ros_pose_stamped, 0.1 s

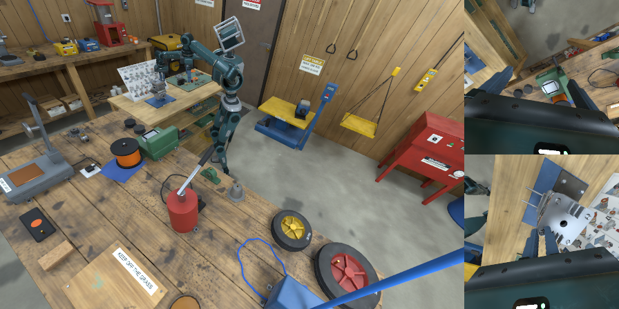R 577 -197 1078, 0 0 -100, 98 -20 0, 14. L 390 357 1351, 0 0 -100, 0 100 0, 110. Base. Camera 491 1623 1887, -26 -67 -69, -96 25 12
right_pose: {position: {x: 0.5772, y: -0.1965, z: 1.0782}, orientation: {x: -0.774, y: -0.633, z: 0.000, w: 0.000}}
right_gripper: {position: 0.0137}
left_pose: {position: {x: 0.3900, y: 0.3569, z: 1.3509}, orientation: {x: -0.001, y: 1.000, z: -0.001, w: 0.002}}
left_gripper: {position: 0.1100}
base: {forward: 0.0000, left: 0.0000, turn_left: 0.000}

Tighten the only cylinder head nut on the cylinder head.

right_pose: {position: {x: 0.5772, y: -0.1966, z: 1.0784}, orientation: {x: -0.906, y: -0.423, z: 0.000, w: 0.000}}
right_gripper: {position: 0.0003}
left_pose: {position: {x: 0.3898, y: 0.3569, z: 1.3511}, orientation: {x: -0.001, y: 1.000, z: -0.001, w: 0.002}}
base: {forward: 0.0000, left: 0.0001, turn_left: 0.000}
